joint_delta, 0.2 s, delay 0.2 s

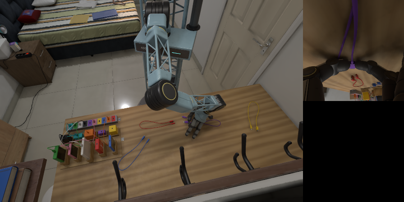R joints -14 101 51 108 74 -87 -60, 340 327 9, 20 -47 -86, 97 20 11, 9, tips 0 -19 158, 30 117 164, 0 13 161, -30 115 164. Torso joints 728. Camera 904 253 1016, -54 -21 -81, -31 95 -4

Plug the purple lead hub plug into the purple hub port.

R500494503506504497503491t500514492i500487509m500477486r500487508
